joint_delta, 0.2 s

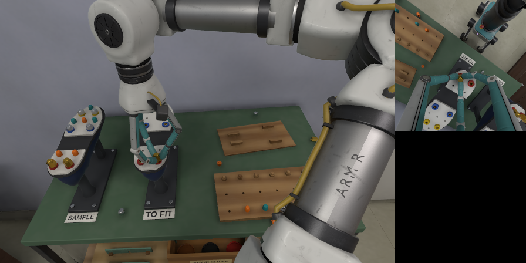R joints 157 36 -111 108 -51 88 150, 461 -65 183, -1 1 -100, -8 100 1, 10, tips 0 -11 199, 9 5 199, -10 7 199. Torso joints 127. Base. Camera 87 -177 590, 74 3 -67, -2 -100 -6

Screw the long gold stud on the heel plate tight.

R500500500499500500499509t500518493i475488489m522482490 B500500500
